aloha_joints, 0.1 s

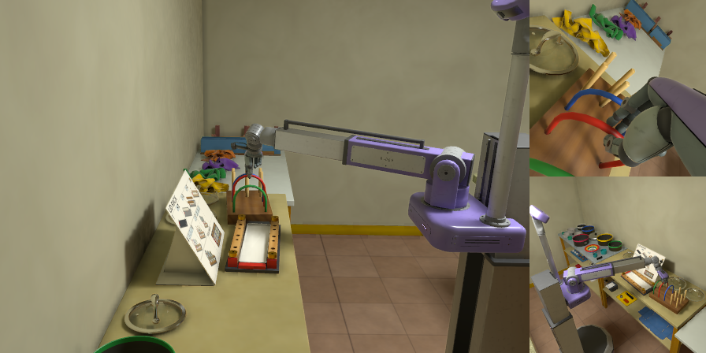R joints 27 92 258 -32 -74 63, 729 -448 1032, 0 0 -100, 7 -100 0, 9, tips 15 35 122, 23 59 122, 6 59 123, -9 31 78, -18 32 70. Torso joints 707. Base. Camera 713 1623 1659, -2 -96 -29, -100 2 2
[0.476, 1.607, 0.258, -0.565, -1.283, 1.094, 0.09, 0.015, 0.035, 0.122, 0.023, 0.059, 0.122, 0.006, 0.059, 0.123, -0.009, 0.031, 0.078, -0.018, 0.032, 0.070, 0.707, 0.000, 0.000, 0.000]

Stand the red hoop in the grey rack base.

[0.476, 1.607, 0.258, -0.565, -1.283, 1.095, 0.00, 0.017, 0.052, 0.116, 0.022, 0.054, 0.121, 0.005, 0.051, 0.120, -0.009, 0.030, 0.074, -0.016, 0.031, 0.066, 0.707, 0.000, 0.000, 0.000]
